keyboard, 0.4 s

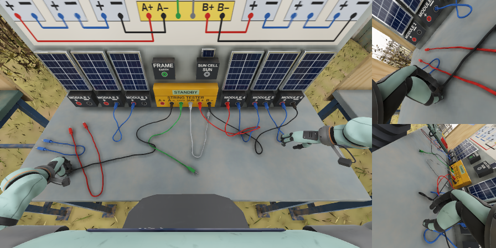R 410 542 278, 6 99 13, -91 0 42, 26, tips 12 20 104, 18 58 105, 3 58 105. L -480 618 204, -10 100 0, 28 3 -96, 9, tips 12 -26 104, 18 -48 105, 4 -48 105. Base. Head 0 54. Camera 631, 0 82 57, 100 0 0

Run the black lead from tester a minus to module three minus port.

R> x1 L> r2 x9 thumb 0 -3 -2 index 0 2 -1 middle 0 2 -1
